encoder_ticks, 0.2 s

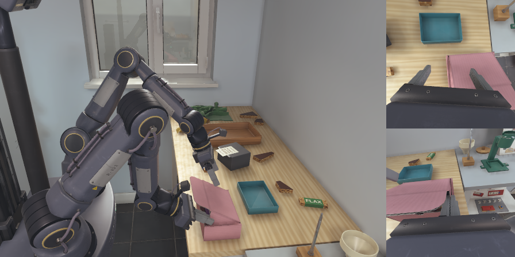R joints -24 48 -3 133 -145 62 161, 484 -99 83, 86 -5 -50, -6 -100 -1, 1. L joints -8 35 13 100 -46 32 38, 545 70 136, 40 -16 -90, -23 -97 8, 97. Torso joints 533. Base. Camera 287 -776 736, 18 89 -42, 98 -18 3
1771,2589,2010,3561,398,2753,3878,1,1958,2450,2191,3191,1523,2415,2476,97,533,0,0,2048

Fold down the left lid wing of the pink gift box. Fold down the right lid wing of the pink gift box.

1772,2586,2010,3558,402,2743,3874,0,2097,2567,2353,3077,1638,2449,2208,97,532,0,0,2048
